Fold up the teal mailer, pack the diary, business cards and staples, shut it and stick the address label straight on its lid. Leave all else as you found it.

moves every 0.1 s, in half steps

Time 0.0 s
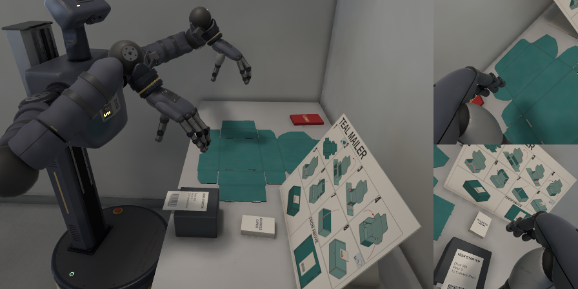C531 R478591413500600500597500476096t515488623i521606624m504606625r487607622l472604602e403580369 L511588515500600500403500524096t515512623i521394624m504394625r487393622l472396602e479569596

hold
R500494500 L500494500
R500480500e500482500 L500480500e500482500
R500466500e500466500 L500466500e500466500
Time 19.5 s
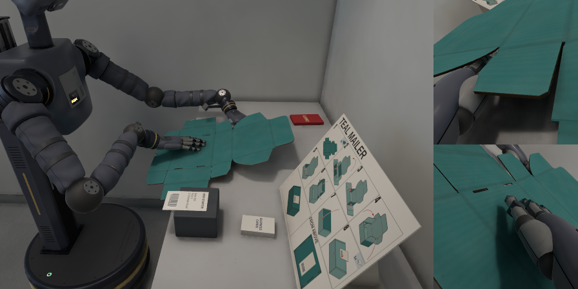C531 R464665508531594512587466535032t555604575i527644595m504657597r482648594l460622587e410633414 L523664539519591463458542581029t556396574i526357598m505347602r483355598l460378587e429631584

R500526500m500497504l500501498 Lt499500500
R499520498i499498503r500497504
Ri499497504m500495506r500496505 Li501499499
Rm500495507r500495506l500501498 L499496498t501500500
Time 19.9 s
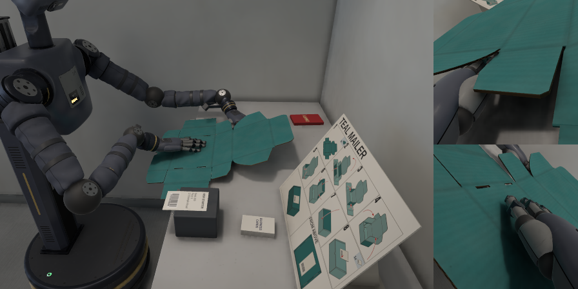C531 R464667508533594512587465535033t555604575i527646594m504657597r482648593l460622586e409633414 L524664539519591463458542581029t554396574i526357598m505347602r483355598l460378587e429631584

Ri499497503m500494508r500494507l500501498 L489484492500508500500
Ri500497503m501493508l500501498 L479468484500514500500
Ri500496504m501494507r501493507l500501497 L466460485500514500500
Ri500496505m501494507r501493508l500501497 L456462492502510499500
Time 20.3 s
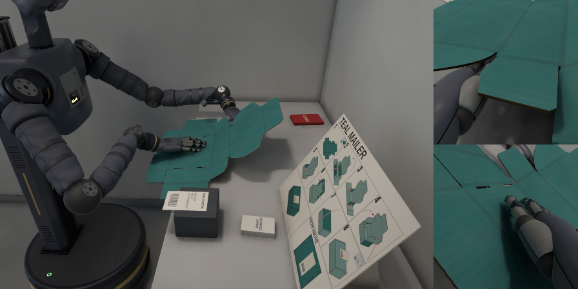C531 R464667508533593512587464535032t555604575i527645595m504656598r482647595l460622586e409634414 L519658537517590461464543583029t553395575i527357597m505347602r483355598l460378587e428632585

Rm501492509l500501496 L450468498502508499500
Ri499496505m501491509l500502495 L446474499500508500500t504501499
Rm501491509r501493507l500501497 L443484501501508502500
Ri499496504l500499501 L443492501500508500500t504501498
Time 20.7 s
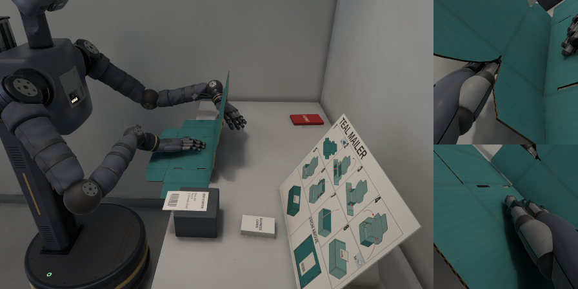C531 R464667508533594513587465535030t555604575i527643597m504654601r482644598l460624583e409634414 L508653537515591460469542585029t553396575i527357597m505347602r483355598l460378587e421637590

Rm501492509l500499503 L444502503500508500500t505501498
Rm500493508l500498503 L448512503500508500500
Rm500492508r500495505l500500501 L454520502500508500500t503501500
Rm500493507 L462522501t503501500
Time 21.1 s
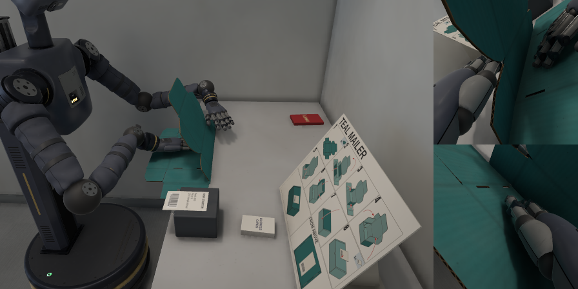C531 R464666509533594513587465535029t555604575i527643597m504653602r482643598l460622586e409633414 L498653538513590459473543586028t554395573i527357597m505347602r483355598l460378587e414642594

L494508501t503501501
L529488499502498499500t504501501
Rr501496505 L550484498502494499500t503502501
Ri499498503 L555490498500494500500t504502501
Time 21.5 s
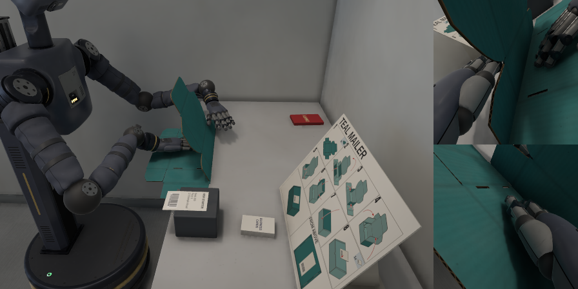C531 R464666509533594513587465535029t555604575i527642598m504653602r482643599l460623585e409633414 L500653538513591460472542586029t557396574i527357597m505347602r483355598l460378587e416640593

Rr501497504 L552496497500494500500t502501501
Ri500498502r500497503 L550502498500492500500
Ri500499501 L546510498
Rr500497503 L539514499499494498500t499500500
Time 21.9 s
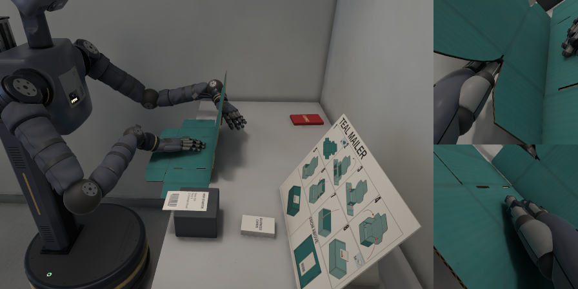C531 R464667509533594513587465535029t555604575i527643597m504653602r482644598l460623585e409633414 L511653537514591460468542585031t558397574i527357597m505347602r483355598l460378587e424635589

Rm500494507 L535516503501494497500
Rr500498503 L536518509502494499500t497499500l500498497
L536520518t494498500
Rr501498502 L532522524500498500500t498499500
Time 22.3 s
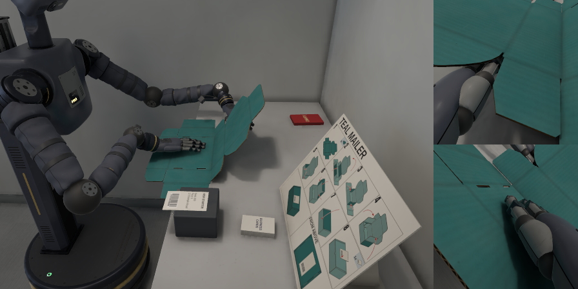C531 R464667508533594513587465535030t555604575i527644597m504654601r482645598l460623585e409634414 L518657539516591461465542584030t555396575i527357597m505347602r483355598l460378587e428631586

Rr501494506 L520514519
hold
Rr500498502 L501502502
Ri499498502r500498502
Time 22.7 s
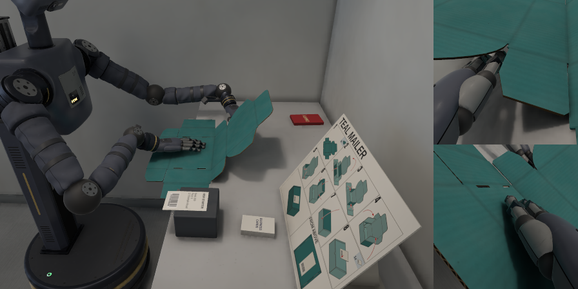C531 R464667508533594512587465535030t555604575i527644597m504654601r483645598l460623585e409633414 L521659542516591461465542584030t555396574i527357597m505347602r483355598l460378587e430629586

hold
hold
L503502501
L504502500
Ri500497503
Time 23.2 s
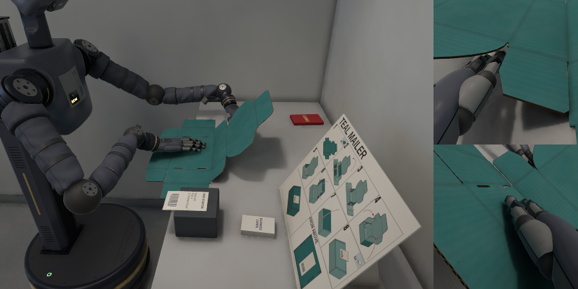C531 R464667508533594513587465535030t555604575i527644596m504654601r482645597l460623585e409633414 L521659542516591461465542584030t556396574i527357597m505347602r483355598l460378587e430629586

Rm500493507 L502502499
hold
hold
Ri500497504m500492508 L504502549
R498510496 L507502597
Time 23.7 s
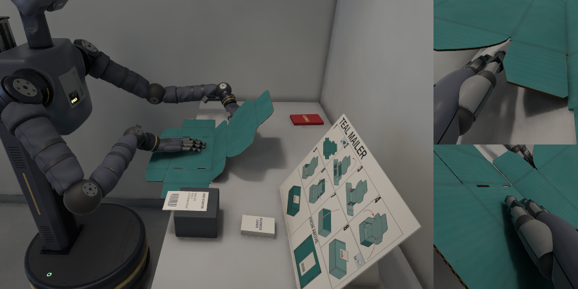C531 R464667508532594513587465535030t555604575i527644597m505654601r483645597l460623585e409633414 L521659549516591461465542584030t556396574i527357597m505347602r483355598l460378587e430628587

R494480487 L507500619
R489452472499500507500e511468472 L498500610500498500500
R481456452501498502500i499500500m500494506r500500499 L474490584503494501500
R474478433501496497500i500502497m500504496r500502498 L446480558505490502500
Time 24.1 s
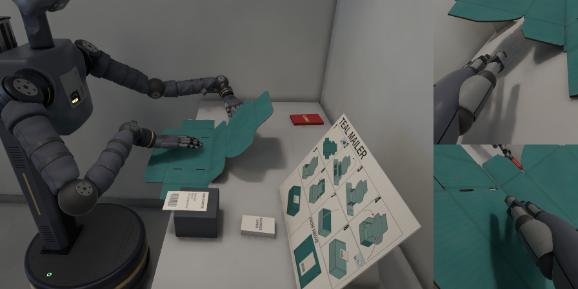C531 R461659501531594513587467536025t555604575i526641600m505646609r483643599l460623585e409629408 L518658570517591463462541583030t556396574i527357597m505347602r483355598l460378587e428626597

R469490422501496497500m500507494 L426474545506488504500
R466492412502496495500i500502498m500507493 L412470538506484504500
R466494412502496495500e423444415 L401468526507484505500e396536569
R479496443m500502497 L397464490507488505500
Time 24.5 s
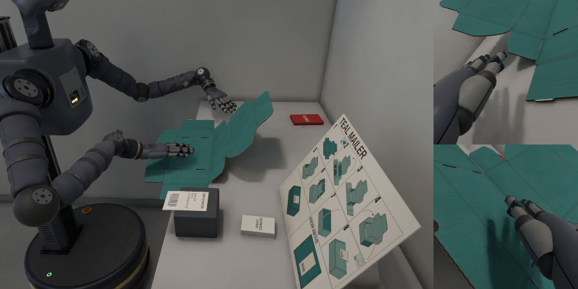C531 R454657482534593515585463538029t555604575i527644597m505651605r483645598l460623585e394619390 L498651577518594470452535580030t556396574i527357597m505347602r483355598l460378587e408636611

R493498481502498499500m500503497 L400466451506492504500
Rm500503497 L415476417504498503500
Rm500502498 L430478398501502502500
Rm500501498 L437478388502504504500
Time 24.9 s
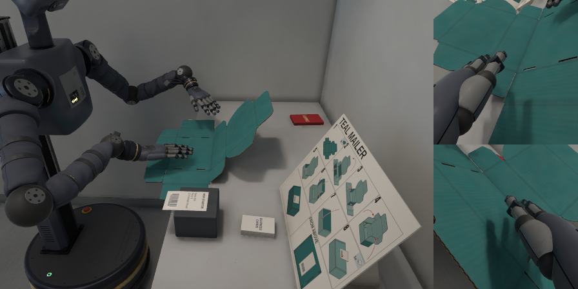C531 R454657482534593516584462538030t555604575i527644597m505654602r483645598l460623585e391617388 L481646558517595473450532580030t556396574i527357597m505347602r483355598l460378587e395641615

L441480397502504504500
Rm500500499 L463488438
Rm500499501 L488498479500502500500
hold
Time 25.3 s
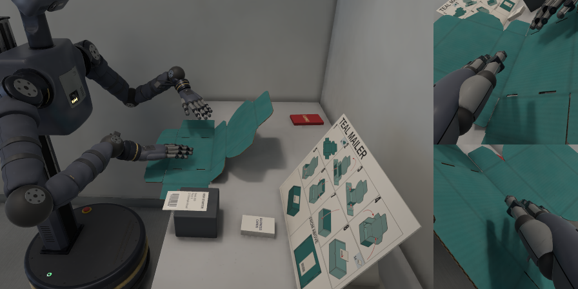C531 R454657482534593516584462538030t555604575i527644597m505654601r483645598l460623585e391617388 L474644547516595474451531582030t556396574i527357597m505347602r483355598l460378587e395643612

L501500502
hold
R499492498e500494500 L500492500e500496496
R500480500e500480500 L500478500e500484496
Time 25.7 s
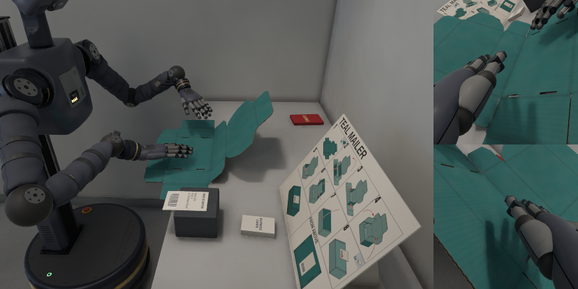C531 R454657482534593516584463538030t555604575i527644597m505653602r483645598l460623585e391617388 L474643547516595474451531581030t556396574i527357597m505347602r483355598l460378587e395642612

R500464500e501466502 L500464500e499468498
R498452501e503458501 L500454500e502458499
R498448501e502454499 L500448500e504456500
R500454500e502456499 L500452500e501456502
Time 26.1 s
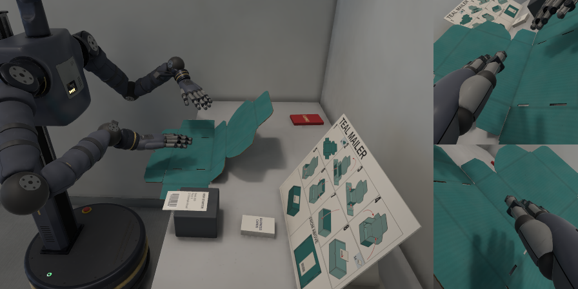C531 R454646482534593516584462538030t555604575i527644597m505653602r483645598l460623585e392608387 L474632547516595474451531581030t556396574i527357597m505347602r483355598l460378587e396634612

R500458500e500458500 L500456500e499458503
R500460500e500460500 L500460500e498460501
R500460500e500460500 L500462500e497460499
R500460500e500460500 L500462500e497460499
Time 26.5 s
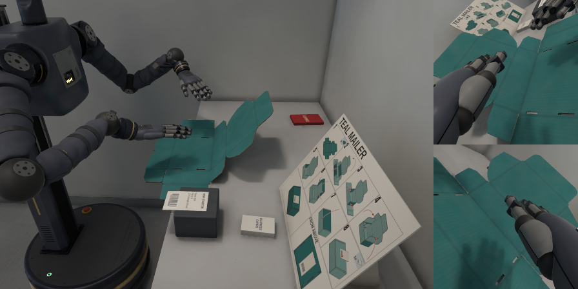C531 R454638482534593516584463538030t555604575i527644597m505653602r483645598l460623585e392599387 L474624547516595474451531582030t556396574i527357597m505347602r483355598l460378587e396625612

R500460500e501460502 L500460500e498460501
R500460500e501460502 L500460500e498460501
R500464500e500462500 L500464500e496460500
R500476500e498468501 L500476500e493466499
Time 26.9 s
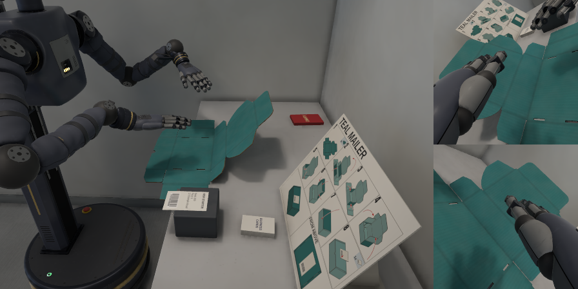C531 R454629482534593516584462538030t555604575i527644597m505653602r483645598l460623585e392590388 L474615547516595474451531581030t556396574i527357597m505347602r483355598l460378587e396616612

L500490500e495484498
hold
R500500500
hold
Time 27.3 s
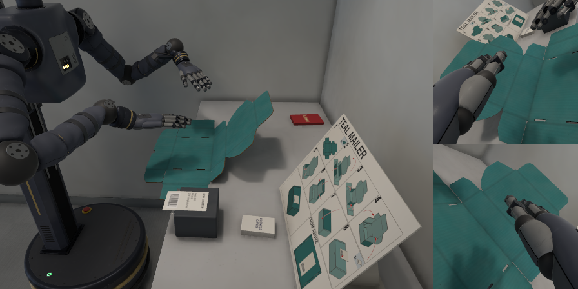C531 R454628482534593516584463538030t555604575i527644597m505653602r483645598l460623585e391588388 L474614547516595474451531582030t556396574i527357597m505347602r483355598l460378587e395614611

hold
hold
Rt511492504i500495505m500498502r500499501
Rt523467520i499484515m501487511r500480515l500492507
Rt514438538i498474521m501470520r504428519l505460519
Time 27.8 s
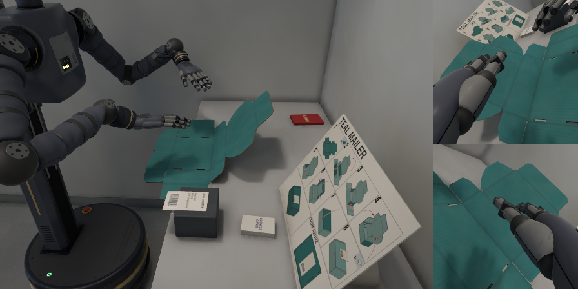C531 R454628482534593516584462538038t573586586i526633607m505645609r483632609l461617590e392588388 L474614547516595474451531582030t556396574i527357597m505347602r483355598l460378587e395614612

Rt480415545i498474519m502465519r507402485l515426502
Rt441414530i498477513m501468512r506424455l517430471
Rt449443512m501481504r504468451l506457460
Rt466471499m500491501l506489471
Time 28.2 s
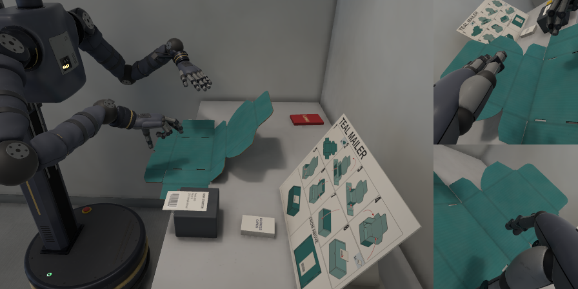C531 R454628482534593516584462538095t528498626i524608623m506609625r490541574l475539572e392588388 L474614547516595474451531582030t556396574i527357597m505347602r483355598l460378587e395614612

Rr500499492l504499492
Rt494496498l502501495
Rt497499499l501501497 Ll500499499
Rl501500498 Lt506503502i500503503m500501501
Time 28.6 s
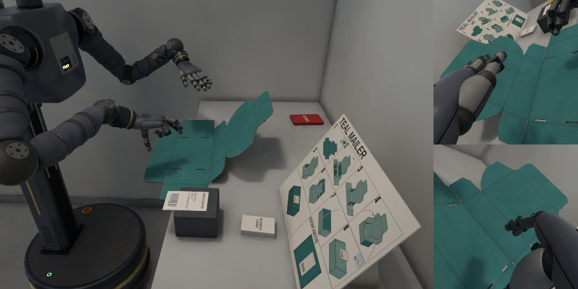C531 R454628482534593516584462538096t516488623i524606624m506607625r490540567l479539560e392588388 L474614547516595474451531582030t556396575i527357597m505347602r483355598l460378587e395614612

Rl500500499 Lt521524515i499512513m500509509r500513512l499500499
Lt519553533i498522519m501521516r502555523l503528517
Lt492579545i497530522m501536520r506594499l513568511
Lt448590536i498522514m501535515r507586459l517578479
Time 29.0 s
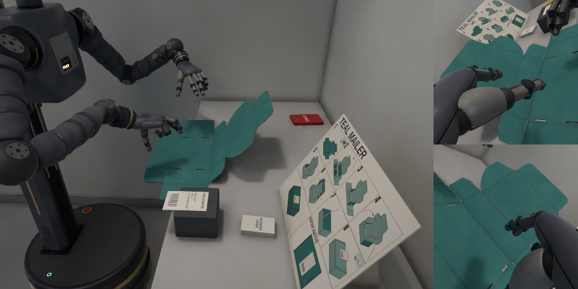C531 R454628482534593516584462538096t515488623i524606624m506607625r490540566l478539560e392588388 L474614547516595474451531582064t569460615i524385620m506376621r488434613l470428603e395614612

Lt447565518i499514507r504547451l512552460
Lt460536502m500512502l508516464
Lt484515497r501501492
Lt491506498r500500494l502500494
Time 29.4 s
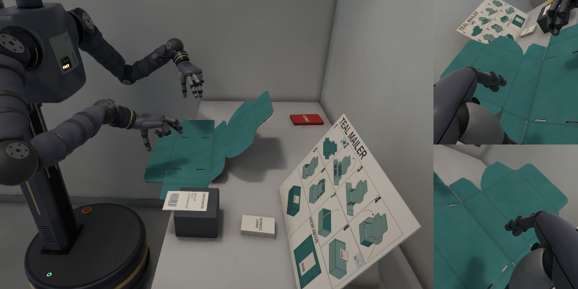C531 R454628482534593516584462538096t515488623i524606624m506607625r490540566l478539560e392588388 L474614547516595474451531582096t518511624i524394624m506394625r490460571l478461561e395614612

Ll501500498
hold
hold
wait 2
R467518518502510495500t500514502i500489501m500492500 L508530467510520502500
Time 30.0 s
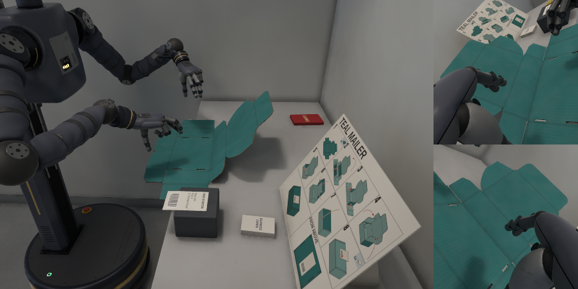C531 R454628482534593516584462538096t515488623i524606624m506607625r490540566l478539560e392588388 L474614547516595474451531582096t515512623i524394624m506394625r490460567l479461560e395614612

R433538537503522488500t500518502i500485501m500488500 L516560432519540506500
R419544544504526485500t500516501i500486500m500488500 L520568417523546506500
R424544541505524487500t500512500i500488500m500488500e456590561 L518568418522546505500
R442548535504520489500t500505500i500488500m500488500e463566552 L517570421522546505500
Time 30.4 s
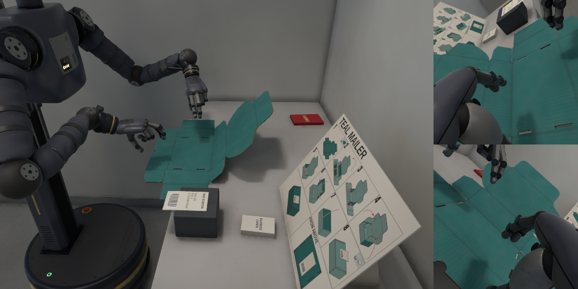C531 R441636489544589512586455525071t515506624i523590625m506594625r490540566l478539560e383607398 L477627534506599484475517595096t515512623i524394624m506394625r490460566l479461560e410612601

R465552524502514490500t500506500i500494500m500488500 L516570428521542506500
R490554512t500505500i500495500m500495500 L512574452515528504500
R506554504m500495500 L504578476507514501500
R512552501t500503500i500497500m500498500r500500499 L501564493
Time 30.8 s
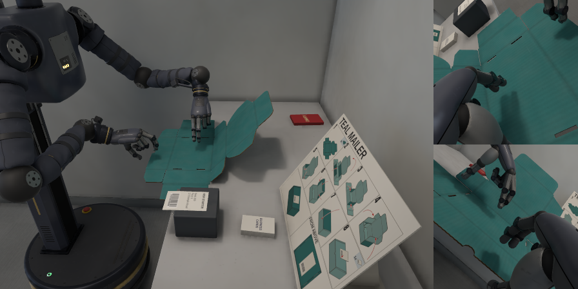C531 R435648493549587509585450517053t515513624i523580625m506582625r490540566l478539560e378613404 L480645521499600497501503600096t515512623i524394624m506394625r490460566l479461560e419610589

R511546499t501512499i500493500m500493499r500500497l501500498 L500546500
R506528499t500503500i500498500m500498500r500500499l501500500 L500536500
Rt500498500i500502500r500500501e507500501 L499532498
Rm500502500l500500501 L498524501m500499500
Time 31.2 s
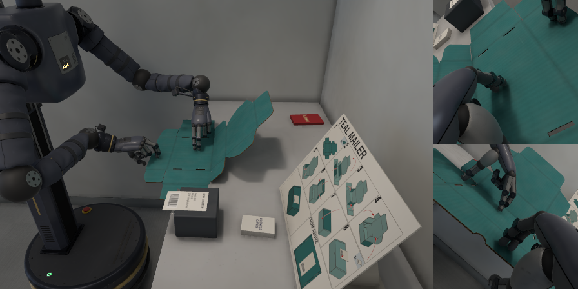C531 R437655493549586509585450517042t515519624i523576625m506578625r490540565l479539559e378614405 L480652520500600496501504600096t515514622i524394624m506395625r490460566l479461560e418612587

Rm500501500
Rm500501500 Lt500497501
Lt500496501m500497501
hold
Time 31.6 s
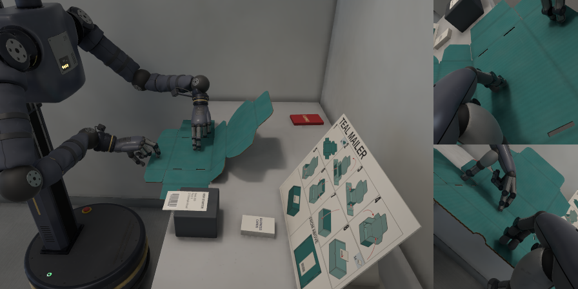C531 R436655493549586509585450517049t515515624i523579625m506579625r490540566l479539559e379614405 L480652520501600496501504600096t515515622i524394624m507395625r490460566l479461560e417612587

Lt500495502
R506502499 L499524503m500497501
hold
R506502499 Lt500494502m499496501
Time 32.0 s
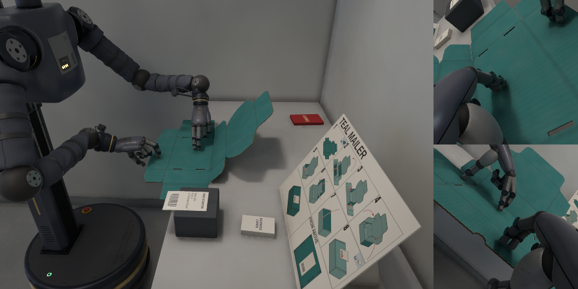C531 R437655493549586509585450517049t515515624i523579625m506579625r490540566l479539559e379614405 L480652520501600496501504600096t515514622i524394624m507395625r490460566l479461560e417612587

hold
Lt500494502
Lt500494502m499496500
R515502499
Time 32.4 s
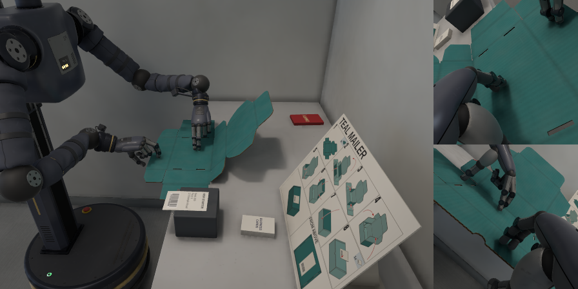C531 R437655493549586509585450517049t515515624i523579625m506579625r490540566l479539559e379614405 L480652520501600496501504600096t515513623i524394624m507394626r490460566l479461560e417612587

R534504497 Lt500494502
R547496495 Lm499496500
R547482497500500504500 Lt500494502
R541462498499502507500
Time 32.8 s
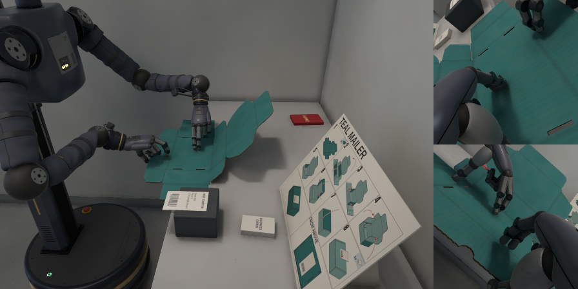C531 R446652492548587509586452517052t515513624i523579625m506579625r490540566l479539559e383613405 L480652521501600496501504600096t515513623i524394624m506394625r490460566l479461560e417612587

R534442497497502512500e542480495
R541432498496500515500e554474496 Lt500494502m499496500
R553436499496500520500t501507500e561472501 Lm500496500
R564448500498500519500t501508500e562472508
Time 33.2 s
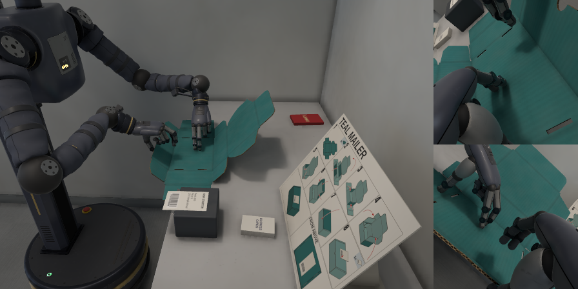C531 R454640492537593507591463517056t514509624i523579625m506579625r490540566l479539559e393608405 L480652520501600496501504600096t515512623i524394624m505393625r490460566l479461560e418612587

R575466499498500514500t501509500e558472510 Lm501496500
R579486497497500508500t501510500
R574504497t501512500 Lm502498500
R564518495501500497500t502512500 Lm502499500
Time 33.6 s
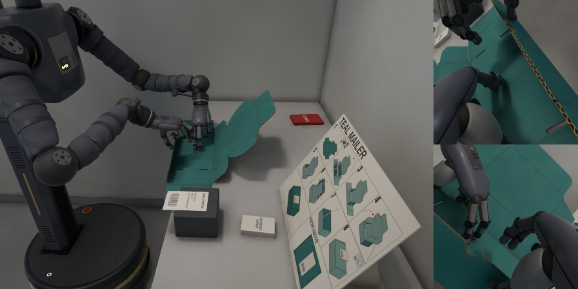C531 R467637491532595506593468518053t514511624i523579625m506579625r490540566l479539559e402604407 L480652520502600497501503600096t515512623i524394624m505391625r490460566l479461560e418612587

R552526497t502511499 Lm503499500
R537522498t502510499 Lm503500501
Lm502501501
R497500499 Lm502502501
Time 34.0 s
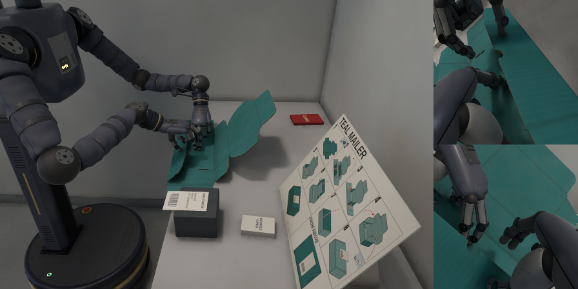C531 R473640491533594506592467518050t515514624i523579625m506579625r490540566l479539559e404604408 L480652520502600497501503600096t515512623i524394624m506390625r490460566l479461560e418612587

R476490501500500500500 Lt500494502m502503501
R459482502e491498491 Lm502504501
R448482503499500503500t501503500e489498492
R446484504498500501500t501501500e485504492 Lt499494502m502505501
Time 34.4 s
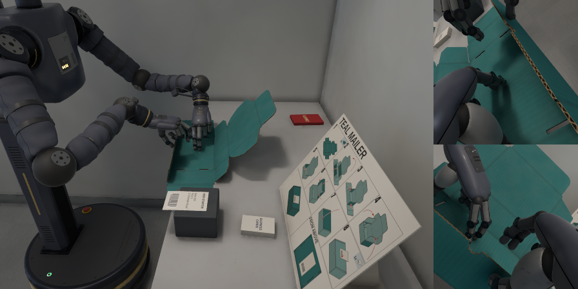C531 R463636492532595506593467518044t516520624i523579625m506579625r490540566l479539559e402604407 L480652520501600497500503600096t515513623i524394624m506391625r490460566l479461560e418612587

R444486503499502498500t500500501e479510493
R449468500t500498500e488504493 Lm502506502
R464434495t499496500e510486493 Lt499493502
R499428470500500509500t499495500 Lm502507502
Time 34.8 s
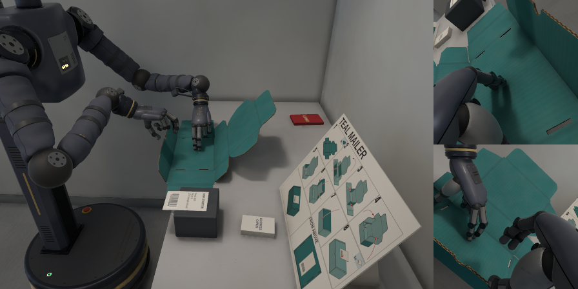C531 R454625491533594506593467518047t516518624i523579625m506579625r490540566l479539559e400604405 L480652520501600496500504600096t515513623i524394624m506391625r490460566l479461560e418612587

R537456431495500522500
R564484402494502529500 Lm501508501
R573494393496504533500
R573498393494502534500 Lt499492502
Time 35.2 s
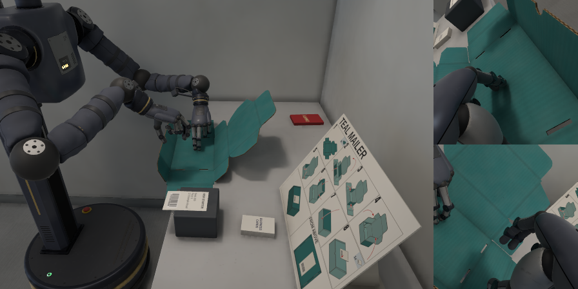C531 R466621470512599502598488517049t515515624i523579625m506579625r490540566l479539559e401590394 L480652520501600496501504600096t515514623i524394624m507393625r490460566l479461560e418612587

R573500395493502532500 Lm500506502
R579506406496502529500 Lm500506502
R588514426497502521500 Lt500491502
R595522454498502514500e544490525 Lt500491503
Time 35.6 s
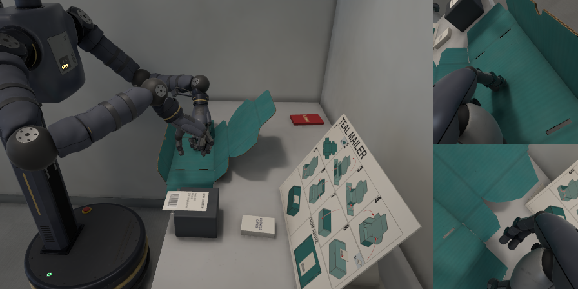C531 R483623451493600499598508516049t515515624i523579625m506579625r490540566l479539559e404582391 L480652520501600496501504600096t515514622i524394624m507394625r490460566l479461560e417612587

R601530480
R580528495
R538516501 Lt500490503
Lm499506502
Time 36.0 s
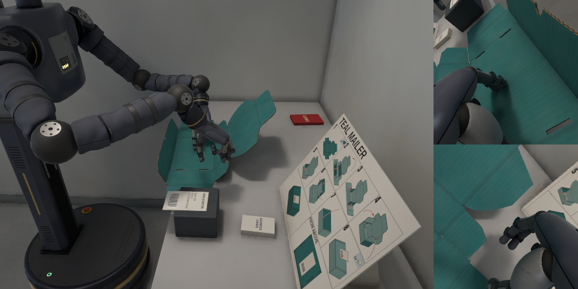C531 R495627449491600498598509515049t515515624i523579625m506579625r490540566l479539559e412582398 L480652520501600496501504600096t515513623i524394624m507394625r490460566l479461560e418612587

hold
R503504501
R512522501500498500500
R527552505500496500500
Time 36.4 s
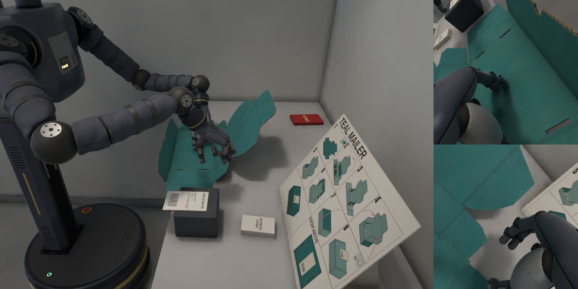C531 R497629449492600498598509516049t515515624i523579625m506579625r490540566l479539559e412583398 L480652520501600496501504600096t515512623i524394624m507394625r490460566l479461560e417612587

R533572508500494500500 Lt501491503
R532576511500494500500
R511562514500496500500
R481538520
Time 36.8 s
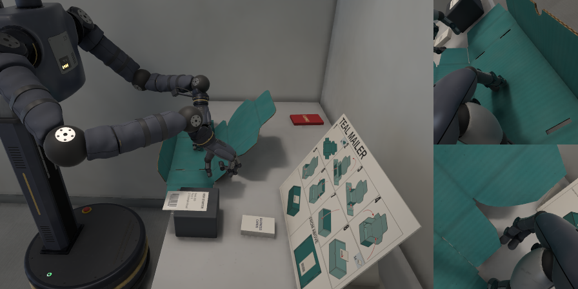C531 R500643452491600498598509520049t515515624i523579625m506579625r490540566l479539559e414588404 L480652520501600496501504600096t515512623i524394624m507394625r490460566l479461560e417612587

R455514522
R443490521
R442482526e479494475 Lm499505502
R447482537 Lt501490502
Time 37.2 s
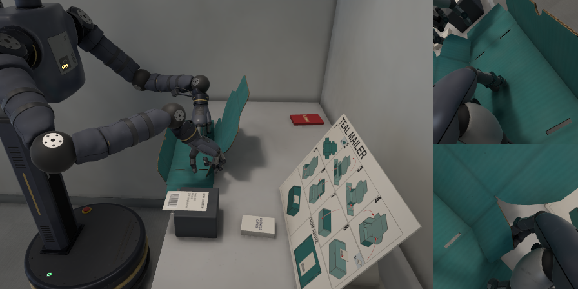C531 R488641457492600498598508519050t515515624i523580625m506579625r490540566l479539559e409589400 L480652520501600496501504600096t515513623i524394624m507394625r490460566l479461560e418612587

R460484551i501499500
R478488564i501499500
R497496571i501499500
R515502568
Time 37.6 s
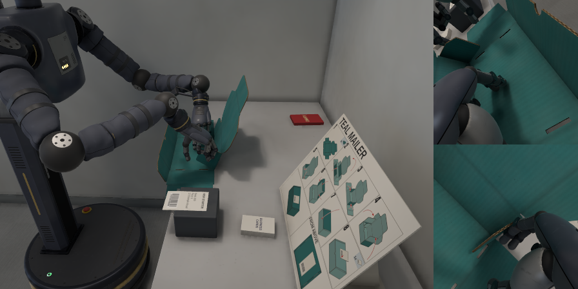C531 R483639469492600498598508520049t515515624i524579625m506579625r490540566l479539559e411591403 L480651520501600496501504600096t515512623i524394624m507393626r490460566l479461560e418612587

R530510561 Lt501490503m499506501
R542516551
R547520537
R547522528 Lt501490503
